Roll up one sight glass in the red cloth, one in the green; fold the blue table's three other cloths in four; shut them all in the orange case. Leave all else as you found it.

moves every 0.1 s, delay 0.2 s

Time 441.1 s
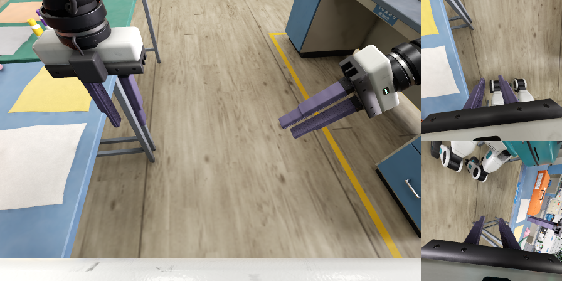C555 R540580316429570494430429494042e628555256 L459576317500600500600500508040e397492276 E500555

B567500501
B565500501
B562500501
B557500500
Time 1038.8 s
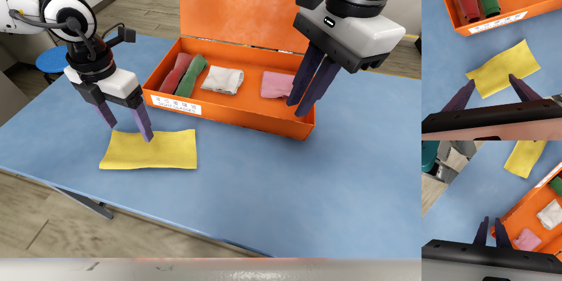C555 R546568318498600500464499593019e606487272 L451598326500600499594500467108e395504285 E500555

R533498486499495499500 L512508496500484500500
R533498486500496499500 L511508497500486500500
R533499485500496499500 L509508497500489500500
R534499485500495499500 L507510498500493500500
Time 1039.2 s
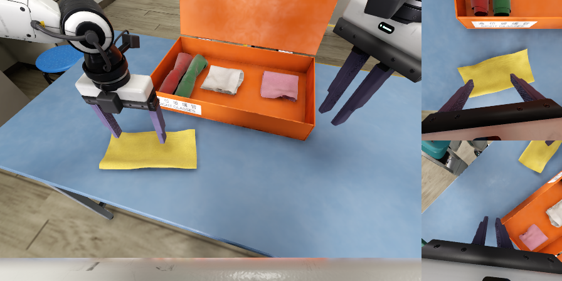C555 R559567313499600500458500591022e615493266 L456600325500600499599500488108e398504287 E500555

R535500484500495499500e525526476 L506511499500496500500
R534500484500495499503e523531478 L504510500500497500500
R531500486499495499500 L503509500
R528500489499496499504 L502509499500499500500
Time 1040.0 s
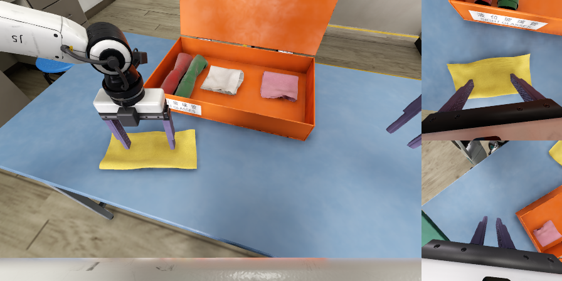C555 R585567301499600500447499585026e633513246 L460609324499600499600501500108e402507291 E500555

R507500498500499499500 L500504500
R504500499
R502500499
hold
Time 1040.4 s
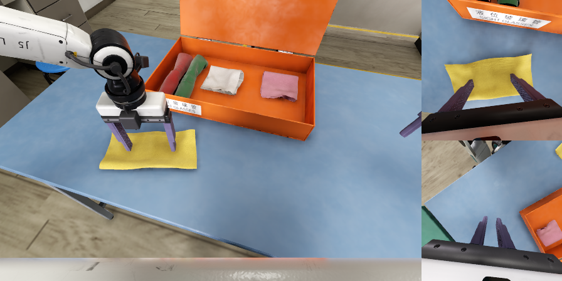C555 R589568300500600500445500584026e635516243 L460611324500600499600500500108e403508292 E500555

L500500500
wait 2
L500501500
L500502500
L500503500
hold
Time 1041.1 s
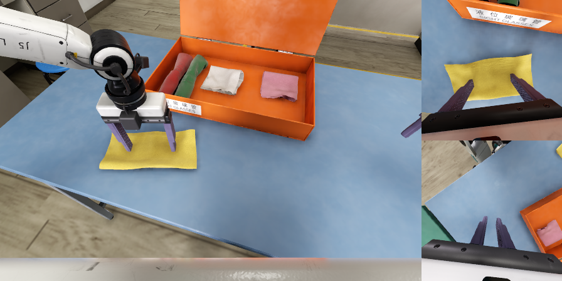C555 R589568299500600500445500584026e635517243 L460611324500600499600500500108e403508292 E500555

L500502500
L500502500
L500502500
L499502500
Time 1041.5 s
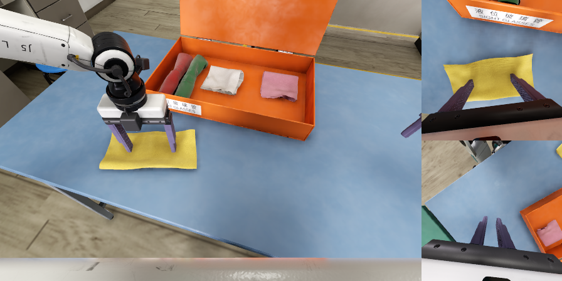C555 R589568299500600500445500584026e635517243 L460612324500600499600500500108e403509292 E500555

L497502500500498500500
L494502499500496499500
L490503499500494499500
L488503499500493500500
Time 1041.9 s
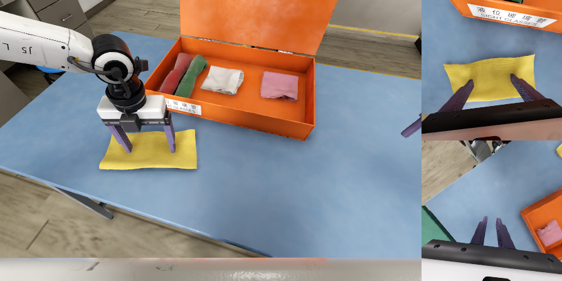C555 R589568299500600500445500584026e635517243 L459613324500600499600500502108e403509292 E500555

L489503499500494500500
L491503499500496500500
L494503499
hold
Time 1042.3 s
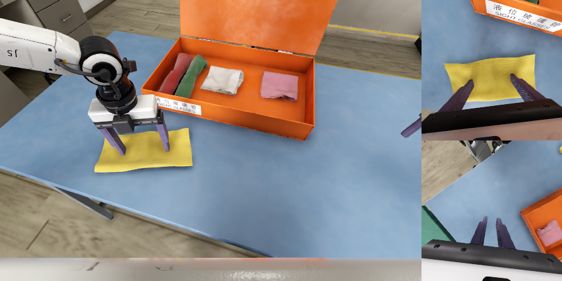C555 R589568299500600500445500584026e635517243 L455613323500600500599500510108e399509290 E500555

hold
hold
L497503499500499500500
L494503499500497500500
L491502499499495500500
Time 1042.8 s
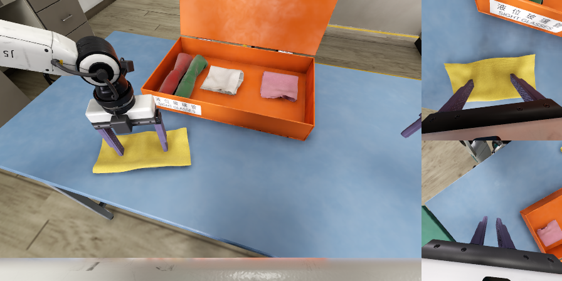C555 R589568299500600500445500584026e635517243 L454613323500600500599500511108e398509290 E500555

L487502499499493500500
L485502499500492500500
L484502498500492500500
L484503498500492500500
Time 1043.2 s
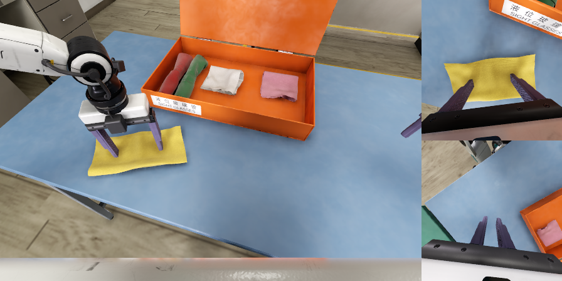C555 R589568299500600500445500584026e635517243 L450613323500600499598500520108e396509288 E500555

L484502498500492500500
L484502498500492500500
L484502499500492500500
L484502499499492500500
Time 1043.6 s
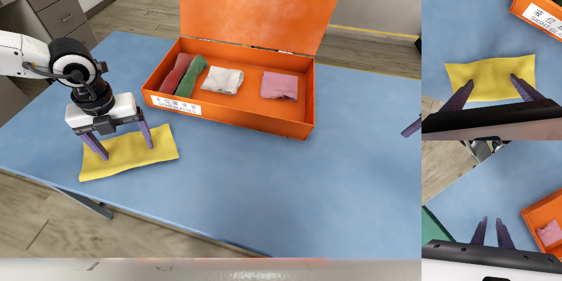C555 R589568299500600500445500584026e635517243 L443613322500600500595500533108e390510283 E500555

L484502498499492500500
L484502498500492500500
L484502498500492500500
L484502499500491501500
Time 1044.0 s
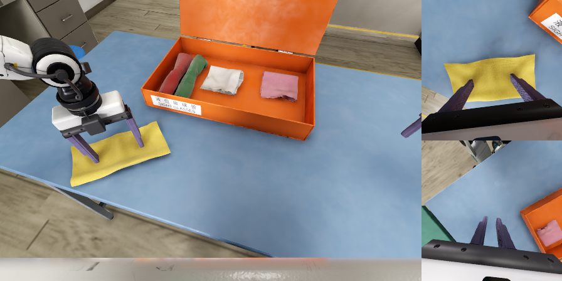C555 R589568299500600500445500584026e635517243 L437613322501600499591500542108e387510280 E500555

L484503499500491501500
L484503498500492500500
L484502498500492500500
L484503498500492500500
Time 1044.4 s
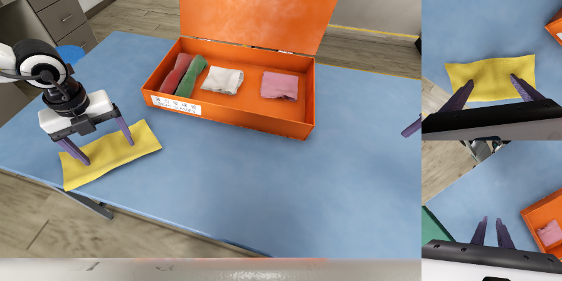C555 R589568299500600500445500584026e635517243 L430613322500600500584500555108e382511275 E500555

L484503498500492500500
L484503498499492500500
L484502499500492500500
L483502498500491500500
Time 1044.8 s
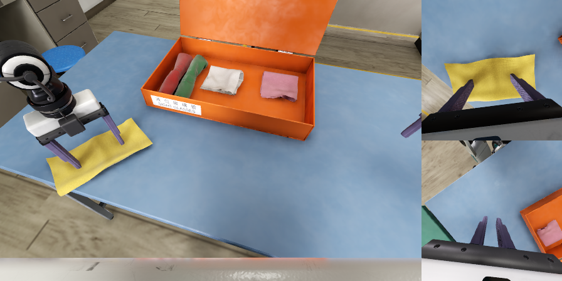C555 R589568299500600500445500584026e635517243 L424613321500600499577500564108e378512271 E500555

L484503498500492500500
L484502499500492501500
L484502499500492501500
L483503499500492500500
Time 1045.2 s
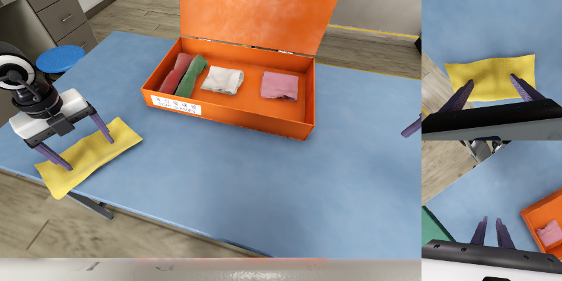C555 R589568299500600500445500584026e635517243 L417613320500600500568500573108e375514267 E500555

L483502498500491500500
L485502498500492500500
L489503499500495500500
L493503499500497500500
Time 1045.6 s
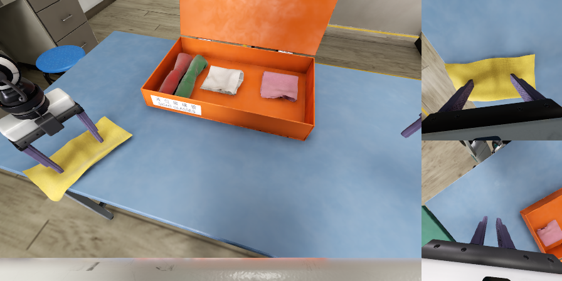C555 R589568299500600500445500584026e635517243 L411613320500600500560500580108e373515264 E500555

hold
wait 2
L499500500
L498498500500500500495e498504498
L499495500e497505496
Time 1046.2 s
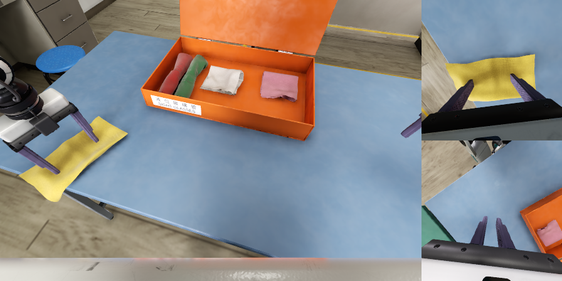C555 R589568299500600500445500584026e635517243 L409613320500600500557500582108e372516262 E500555

L499491499501500500486e495506492
L498485496503500499500e491509483
L495482492505500497490e486514471
L492479488508500495500e482523456
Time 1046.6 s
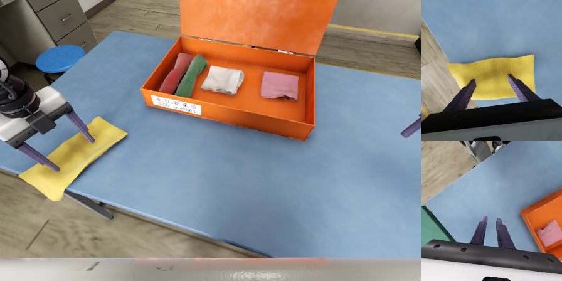C555 R589568299500600500445500584026e635517243 L409611320501600500557499582094e371517260 E500555

L489478485510500493493e482531445
L487480482512500492500
L486484481513500491494
L487488481513500490500
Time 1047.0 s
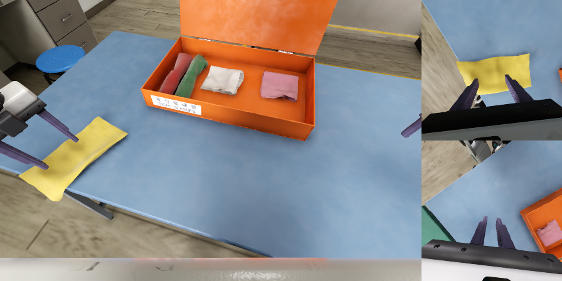C555 R589568299500600500445500584026e635517243 L406602315508599512556486582077e364527242 E500555

L487493481513500490493
L487498481513500491500
L487500481513500491493
L487500481513500490500e529535451
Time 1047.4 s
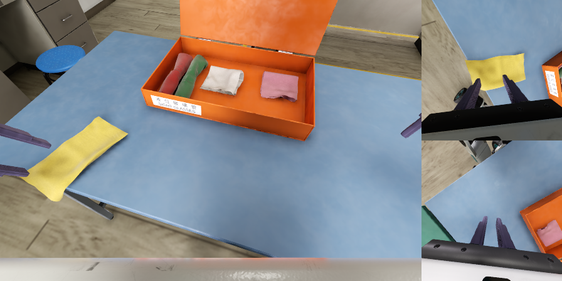C555 R589568299500600500445500584026e635517243 L400597307522592532552462576064e365544214 E500555

L487499481514500490497e534535456
L487499481514500490500
L488501481514500491500e533519467
L489504484514500491500e528510472
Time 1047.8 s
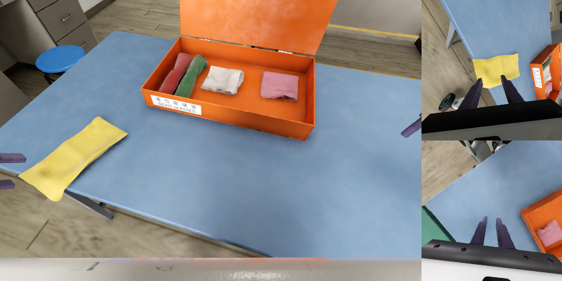C555 R589567299500600500445500584026e635517243 L394596298534580550545440566054e377560192 E500555

L490507487513500490500e524508479
L493511490513500490500e521510486
L496513492514501491497e513499487
L496515493514500491497e505491489
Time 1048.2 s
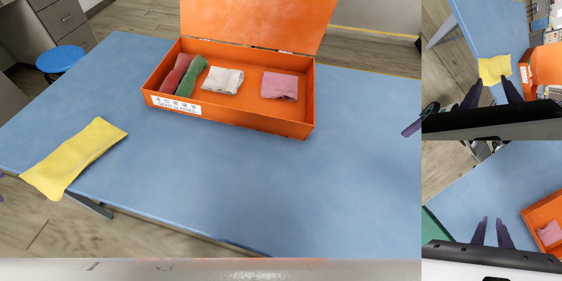C555 R589568299500600500445500584026e635517243 L389597291545562565535421551054e390566180 E500555

L495516493514500491500e501493494
L495516494514500491500e501502500
L497516496513500492500e501509505
L499515499511500493500e502513508
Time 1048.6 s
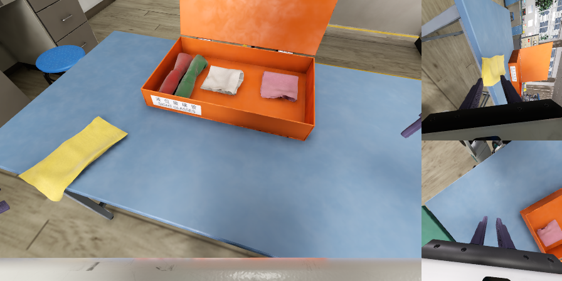C555 R589568299500600500445500584026e635517243 L387604288552539576522408533051e394565175 E500555

L500514501509500494500e501514510
L501513502509500494500e501515511
L503513503508500495500e501515511
L503511503506500496500e501513511
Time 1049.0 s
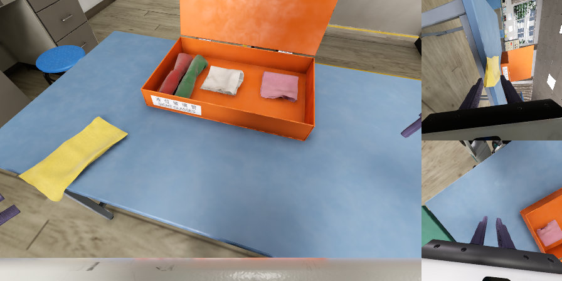C555 R589568299500600500445500584026e635517243 L386610287555519581511402516051e394571179 E500555

L502509503505500497500e501511510
L501507502504500497500e500508507
L501505501502500498500
hold
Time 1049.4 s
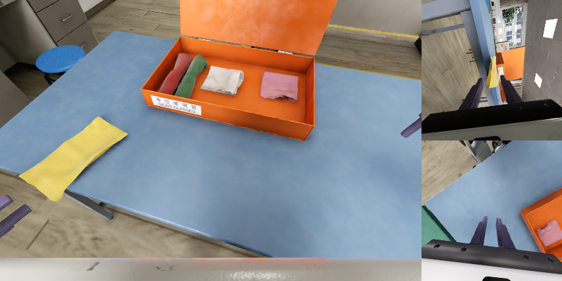C555 R589568299500600500445500584026e635517243 L387615288556507582504400505051e395577183 E500555

hold
hold
L501500503500500500503
L502500506e496498503
L504500509e495498504
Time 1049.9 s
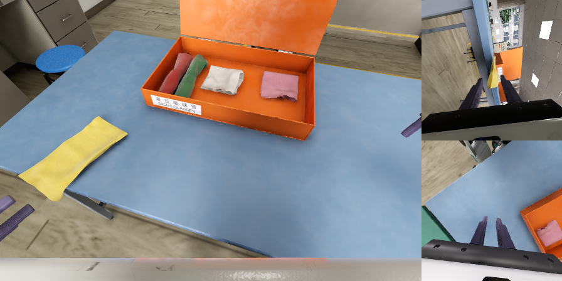C555 R589567299500600500445500584026e635517243 L388616288556504583502400503051e395578184 E500555

L505501511
L505500512
L506500511
L506500510
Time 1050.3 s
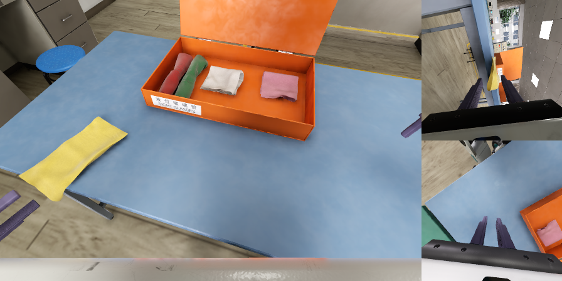C555 R589568299500600500445500584026e635517243 L389616292556504583502400503054e393578186 E500555

L506500509e504508504
L505500508e505509504
L504500507500500500500e504507504
L503499505
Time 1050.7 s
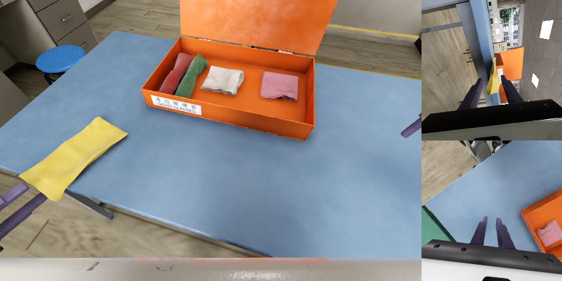C555 R589568299500600500445500584026e635517243 L392616297556504582502400503054e395581188 E500555

L502499503
L501500502
hold
L500500500
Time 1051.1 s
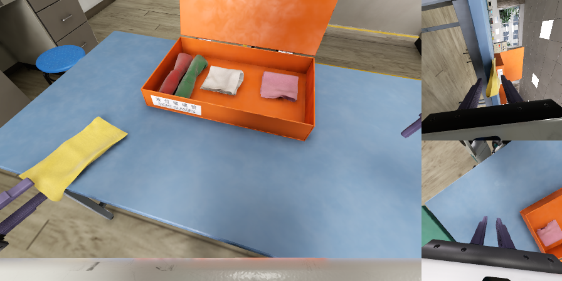C555 R589568299500600500445500584026e635517243 L393616299556504582502400503054e395582189 E500555

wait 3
L501499500500501500491
L501498500500501500482
L501498501
L500497501501499500473
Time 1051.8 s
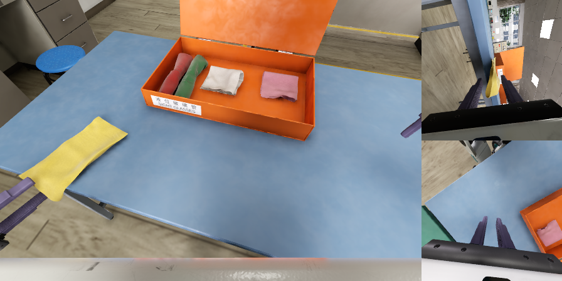C555 R589568299500600500445500584026e635517243 L393616299557504582502400503054e395581189 E500555

L500497500
L500497499500500500485
L500497500
Le496496499
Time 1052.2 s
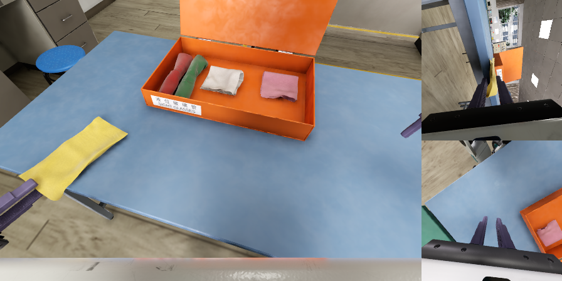C555 R589568299500600500445500584026e635517243 L393615299557503582502400502018e395581188 E500555

L500499500
hold
hold
L500500500500500500492
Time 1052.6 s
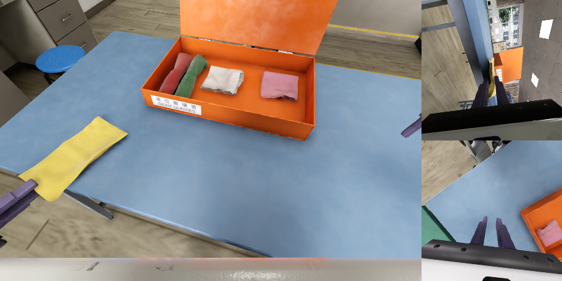C555 R589568299500600500445500584026e635517243 L393614299557503582502400503018e394580188 E500555

hold
L500499500
hold
L500500500500500500497
hold
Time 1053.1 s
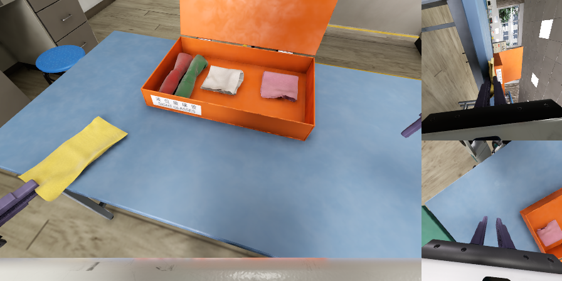C555 R589567299500600500445500584026e635517243 L393614299557503582502400503010e394580188 E500555

L500500500500500500505
hold
hold
hold
L500500500500500500495
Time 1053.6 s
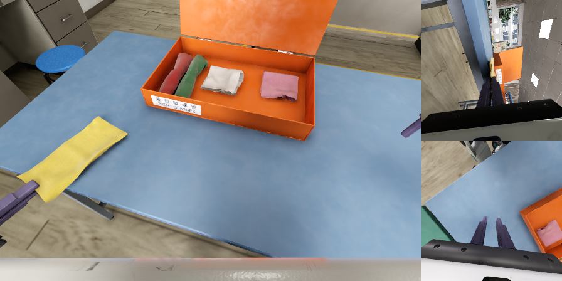C555 R589567299500600500445500584026e635517243 L393614299557503582502400502008e394580188 E500555

hold
hold
hold
hold
hold
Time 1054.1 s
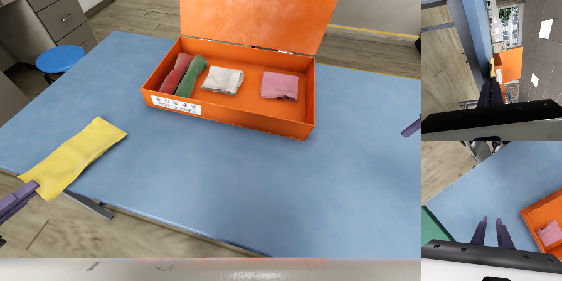C555 R589567299500600500445500584026e635517243 L393613299557503582502400502003e394580188 E500555

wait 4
L500499500499500500500
L500496500498500501500e494491496
L499492499498500502500e490484494
L499488499497500502500e490481492
L500485500495500503500e487475491
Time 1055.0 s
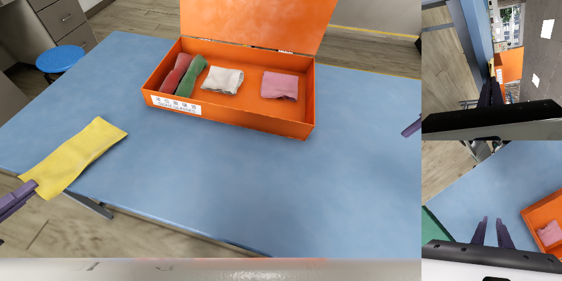C555 R589567299500600500445500584026e635517243 L393612299557506582504400505003e392576186 E500555

L500483501494500504500e484468491
L502480502493500504500e485466492
L503478504492500505500
L503476505491500506500
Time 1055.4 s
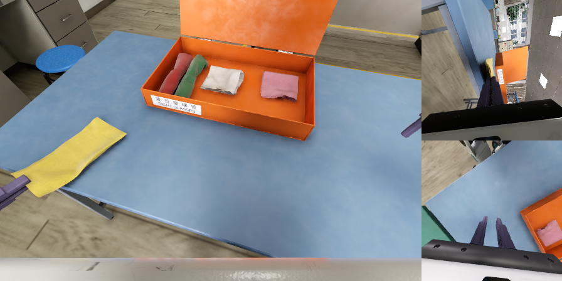C555 R589567299500600500445500584026e635517243 L393606299556515581508401512003e387567183 E500555

L503476506491500507500
L504476506491500507500
L505475507490500507500
L507475510490500506500
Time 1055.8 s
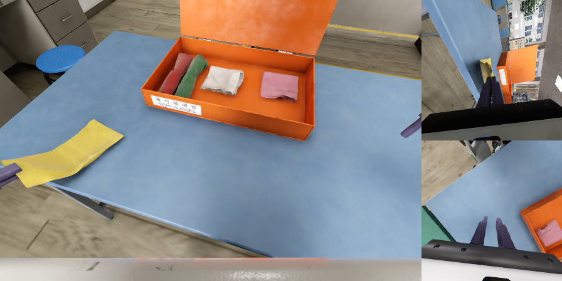C555 R589568299500600500445500584026e635517243 L395596302554531578518405526003e381551181 E500555

L509476513490500506500
L509476514490500507500
L509475513491500507500e491468516
L510475514491500506500e492473517
